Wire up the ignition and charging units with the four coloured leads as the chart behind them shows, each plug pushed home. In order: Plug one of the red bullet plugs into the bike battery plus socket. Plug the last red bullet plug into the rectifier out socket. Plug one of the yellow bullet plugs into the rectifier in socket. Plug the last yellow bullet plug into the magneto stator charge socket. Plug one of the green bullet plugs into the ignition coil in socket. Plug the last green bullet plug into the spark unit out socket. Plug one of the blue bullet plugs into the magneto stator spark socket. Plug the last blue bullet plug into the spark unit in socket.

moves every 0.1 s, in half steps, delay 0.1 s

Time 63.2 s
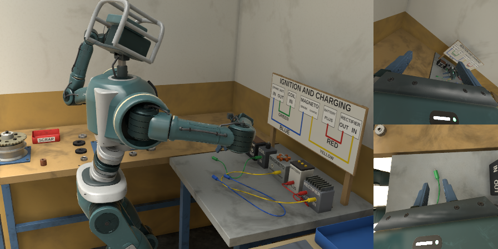C520 R542669631467579551584500555034e546613529 L446570689592530527538459417110e370625678

R495520514501494502500
R489540528501488502500
R480556536500486500500
R478556537500488500500
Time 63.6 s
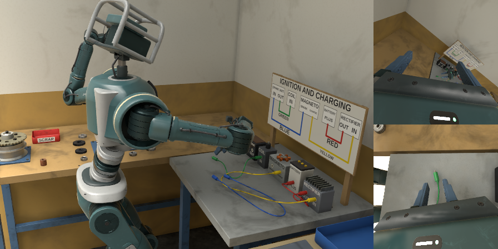C520 R541674635463579550581500559034e546616533 L446570689592530527538459417110e370625678

R480548528
R488536518500498500500
R494522508
R497512505
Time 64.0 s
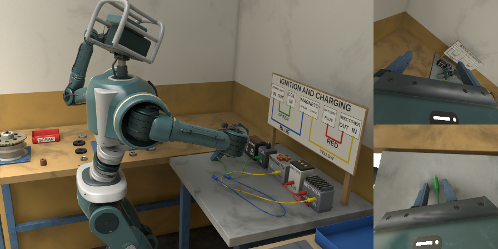C520 R537683640461579548578501563034e543622541 L446570689592530527538459417110e370625678

R499506502
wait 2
R500506500500500500466
R500504500
hold
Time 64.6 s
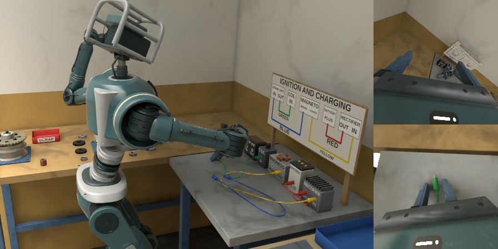C520 R537684640461579548578500563029e543623542 L446570688592530527538459417110e370625678

hold
hold
hold
R500492500
